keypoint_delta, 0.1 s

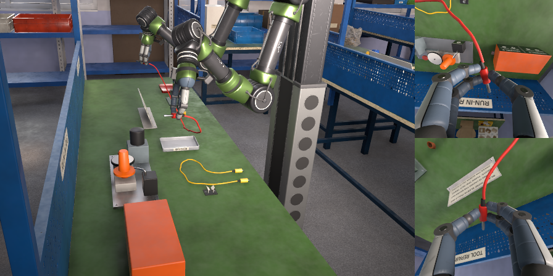R -295 439 1901, -17 98 3, -18 0 -98, 8, tips 0 -14 144, 12 12 146, -12 10 147. L -74 404 1085, -18 98 -5, 26 0 -97, 9, tips 0 15 145, 12 -14 143, -12 -8 146. Base. Camera 1571, 1 41 91, 100 -4 0

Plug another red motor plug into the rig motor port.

R499501502498500491501500507t500531482i500472484m500470482 L499500501497499509502499493t500479490i500507497m500526485 B488554499
